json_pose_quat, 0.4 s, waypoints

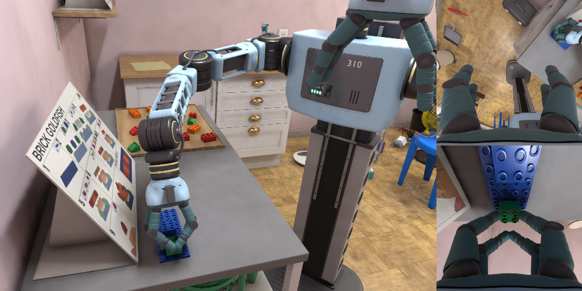R 652 -100 46, 23 37 -90, -82 57 3, 25, tips 18 -20 130, 19 21 131, -19 5 126, -19 -5 126. L 560 165 406, 0 0 -100, 0 -100 0, 112, tips 19 66 131, 19 -66 131, -19 -66 131, -19 66 131. Base. Camera 997 248 511, -72 -52 -45, -60 80 4
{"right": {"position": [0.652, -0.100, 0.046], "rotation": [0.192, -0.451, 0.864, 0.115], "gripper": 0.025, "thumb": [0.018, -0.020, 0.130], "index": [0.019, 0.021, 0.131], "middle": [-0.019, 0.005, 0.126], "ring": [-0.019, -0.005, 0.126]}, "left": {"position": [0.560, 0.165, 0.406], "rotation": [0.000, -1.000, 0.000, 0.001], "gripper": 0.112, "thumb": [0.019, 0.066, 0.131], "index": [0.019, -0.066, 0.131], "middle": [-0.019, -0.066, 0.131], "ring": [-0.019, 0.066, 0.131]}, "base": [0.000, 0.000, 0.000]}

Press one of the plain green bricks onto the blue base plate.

{"right": {"position": [0.652, -0.100, 0.035], "gripper": 0.010, "thumb": [0.018, 0.002, 0.121], "index": [0.019, -0.012, 0.114], "middle": [-0.019, -0.009, 0.117], "ring": [-0.019, 0.010, 0.117]}, "left": {"position": [0.559, 0.165, 0.406], "rotation": [0.000, -1.000, 0.000, 0.000]}}
